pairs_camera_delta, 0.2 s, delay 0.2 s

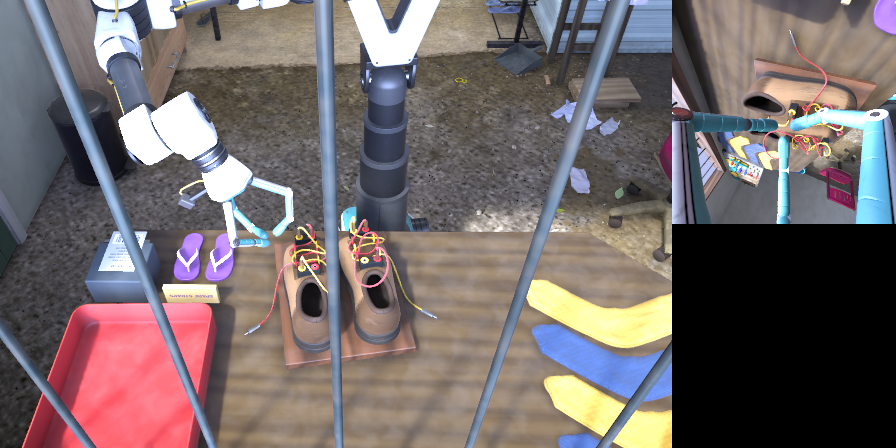R -113 43 1120, 47 73 50, 25 -65 72, 19, tips 0 -16 168, 14 8 168, -14 8 168. Base. Camera 1835, -2 -69 -72

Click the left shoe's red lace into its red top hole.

position x=-20 y=+39 z=+16 rotation rx=-4.0 ry=-28.7 rz=-4.7 grip=-1 thumb thumb_x=+0 thumb_y=+0 thumb_z=+0 index index_x=+0 index_y=+0 index_z=+0 middle middle_x=-1 middle_y=+0 middle_z=+0 | base forward=+0 left=+0 turn_left=+0.0
